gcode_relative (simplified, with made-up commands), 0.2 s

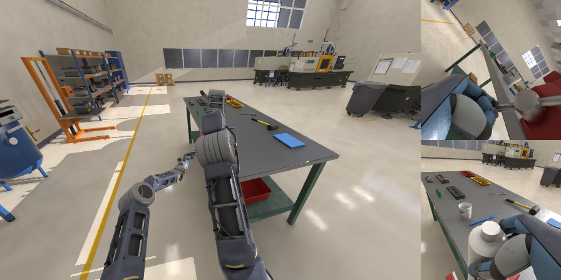R 927 -263 288, 57 33 -75, 50 -86 0, 45, tips 12 9 105, 17 67 105, 3 67 105, -11 63 102. L 957 -156 2, 23 -95 23, -97 -20 12, 0, tips 18 -37 68, 14 -43 105, 5 -37 62, -9 -34 55. Camera 150 -26 574, 83 -25 -50, -29 -96 0

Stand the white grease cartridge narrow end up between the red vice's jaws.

T1 G91 G1 X3.2 Y2.9 Z-3.6 A0.0 B0.0 C0.0 S30.6
T2 G91 G1 X-40.8 Y0.9 Z0.2
T2 M100 (index) -0.5 -3.2 0.0
